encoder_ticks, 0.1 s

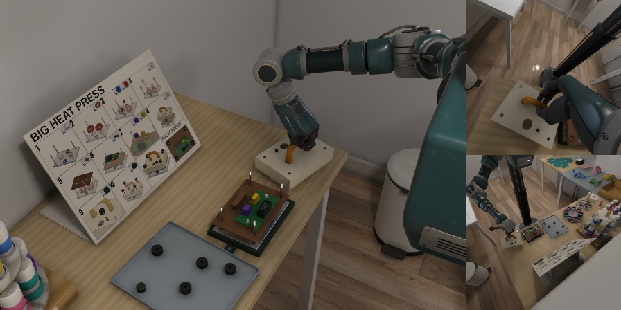R joints 41 54 -56 74 73 -103 -144, 435 -398 115, 12 -22 -97, -94 28 -18, 10, tips 15 34 124, 24 58 125, 5 58 125, -10 41 57, -22 41 52. Torso joints 842. Base. Camera 73 631 1024, 35 -66 -66, -88 -47 -1
2517,2660,1414,2895,2877,877,410,10,15,34,124,24,58,125,5,58,125,-10,41,57,-22,41,52,842,0,0,2048

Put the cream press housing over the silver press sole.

2525,2668,1434,2888,2927,869,505,0,17,59,114,22,47,121,5,46,119,-10,41,58,-21,41,52,843,0,0,2048
